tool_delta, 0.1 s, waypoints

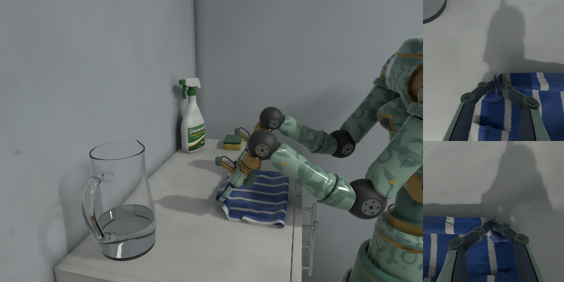R 76 376 884, -53 84 14, 25 0 97, 0, tips 0 -8 94, 0 1 95. L 18 376 663, -52 84 14, 26 0 97, 0, tips 0 9 95, 0 -1 96. Camera 415, 0 33 95, 100 1 0

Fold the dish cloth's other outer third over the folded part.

R489499482500526500500t500530473i500466453 L489500482500527500500t500466469i500535447
